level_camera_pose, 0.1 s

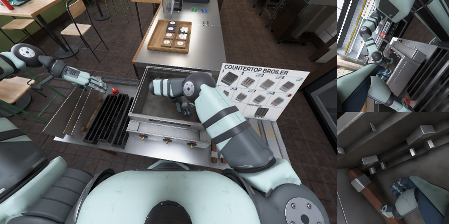R 136 558 336, 95 31 1, -30 92 -25, 38, tips 13 14 104, 18 65 105, 4 65 106, -10 65 102. L -333 392 335, 11 98 16, -98 9 16, 81, tips 13 10 103, 18 -89 104, 3 -89 105, -11 -90 102. Base. Head 0 60. Camera 1388, 0 87 49, 100 0 0
R534639334595531501470592475038t500500500i500500500m500500500r500500500 L417598334511598516402509516081t500500500i500500500m500500500r500500500 B500500500 E500500

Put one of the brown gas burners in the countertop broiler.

R538640334595531502471592476038t500499500i500499501
